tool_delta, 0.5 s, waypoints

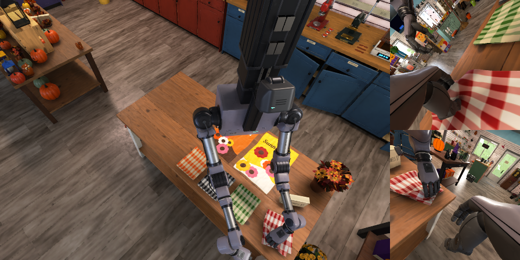R 269 1381 108, 9 98 15, 87 0 -50, 40, tips 15 19 125, 23 74 126, 5 74 125, -13 75 122, -34 76 110. L 486 1475 182, 2 98 -18, 92 5 39, 13, tips 16 -40 121, 22 -69 124, 5 -66 124, -13 -68 122, -33 -69 109. Base. Camera 1494, 0 83 56, 100 0 0

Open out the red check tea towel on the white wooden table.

R500500500500500500501t500500500i500500500m500500500r500500500l500500500 L500500500500500500509t499509504i500498501m500501501r500505500l500504500 B500500500
